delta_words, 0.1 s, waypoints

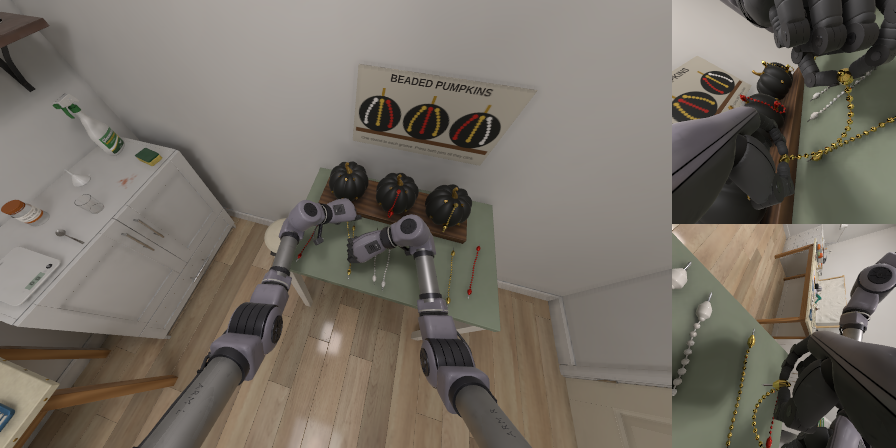R 55 697 311, -45 73 51, -72 3 -69, 1, tips 15 34 108, 22 56 109, 5 45 63, -12 44 55, -28 41 50. L 44 708 432, 17 90 41, -96 25 -16, 1, tips 15 -35 107, 22 -58 108, 5 -45 62, -12 -43 56, -28 -40 51. Base. Head 0 60. Camera 1592, 0 87 50, 100 0 0

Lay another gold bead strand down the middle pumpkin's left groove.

R right 12 up 16 away 5 tipaway 12 ccw 11 tipright 3 close 1t501507497i499494497m500500501r500500500l500499501 L right 15 up 32 near 10 tipnear 11 ccw 1 tipright 4 close 1t501495498i500505498m500501500r500500500l500501500 B500500500 E498501
